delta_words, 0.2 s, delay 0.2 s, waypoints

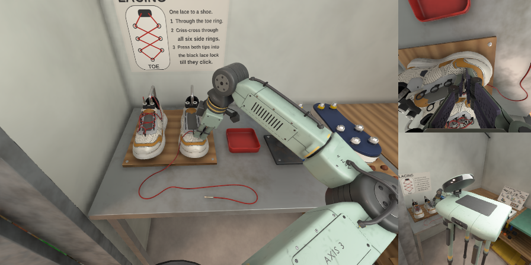R 7 418 473, -29 93 23, -14 20 -97, 5. Base. Head -17 41. Camera 517, 0 66 75, 100 0 0

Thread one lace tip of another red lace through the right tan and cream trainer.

R right 14 up 16 near 21 tipnear 5 cw 20 tipright 12 close 5 B500500500 E502500
